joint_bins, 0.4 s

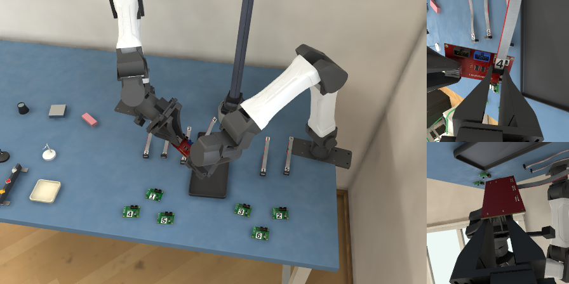R joints 26 -27 134 31 46 -36, 256 -92 141, 13 83 -54, -99 16 2, 20. L joints 42 12 106 38 54 40, 250 -37 108, -15 -65 -74, 11 73 -67, 16. Camera 929 220 1028, -61 -19 -77, -30 95 0

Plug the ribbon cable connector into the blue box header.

128 128 128 132 130 127 32 128 128 161 66 106 145 21
